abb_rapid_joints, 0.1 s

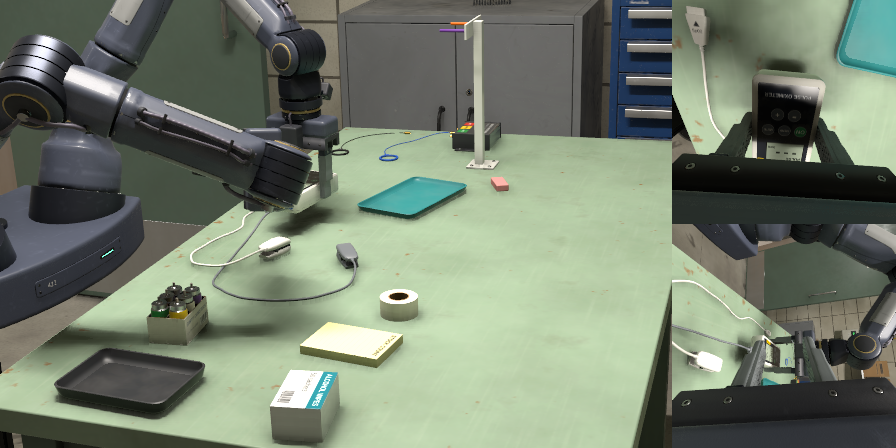R joints 0 62 16 63 36 96 -22, 472 41 975, -63 75 -21, -6 22 97, 42. L joints 10 26 10 104 -30 54 -77, 447 253 876, -1 0 -100, 100 -8 -1, 65. Torso joints 455. Camera 1268 -1308 1417, -42 85 -33, 90 43 -5
T_ROB_R: MoveAbsJ [0.1,61.8,15.9,63.0,35.8,96.0,-22.0], vmax, fine, tool0;
T_ROB_R: g_MoveTo 42.0;
T_ROB_L: MoveAbsJ [10.2,25.8,10.0,104.0,-30.5,54.3,-77.0], vmax, fine, tool0;
T_ROB_L: g_MoveTo 64.6;
Set_torso [454.8];

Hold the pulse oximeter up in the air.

T_ROB_R: MoveAbsJ [-0.1,64.2,16.9,61.8,36.9,95.5,-23.1], vmax, fine, tool0;
T_ROB_L: MoveAbsJ [10.4,25.9,12.7,100.6,-29.8,58.2,-85.3], vmax, fine, tool0;
T_ROB_L: g_MoveTo 54.7;
